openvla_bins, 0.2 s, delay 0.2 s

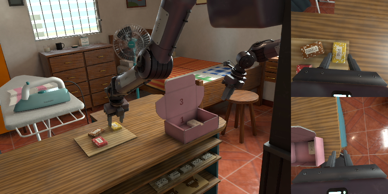R 405 1 1170, -25 82 51, 84 -9 54, 24. L -149 125 1158, -12 78 62, 84 -25 47, 52. Base. Camera 553, -9 -93 -35

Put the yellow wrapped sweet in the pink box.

128 128 128 128 128 128 56 129 135 130 128 128 128 143 128 128 128
